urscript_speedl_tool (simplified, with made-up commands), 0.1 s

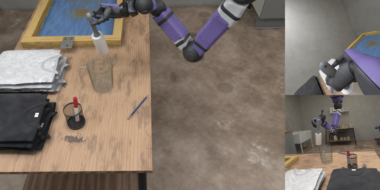R -235 665 1094, -77 37 -52, -56 -1 83, 8, tips 15 27 122, 15 69 123, 7 33 70, -8 29 64, -17 31 57. Base. Camera 1879, -2 72 70, 100 3 0

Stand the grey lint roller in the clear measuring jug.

speedl(in_tool([0.011, -0.075, 0.019, 0.14, 0.01, -0.06]), a=5)
rq_move(255)
set_thumb([0.000, 0.000, 0.000])
set_index([0.000, 0.000, 0.000])
set_middle([0.000, 0.000, 0.000])
set_ring([0.000, 0.000, 0.000])
set_little([0.000, 0.000, 0.000])
set_base([0.000, 0.000, 0.00])
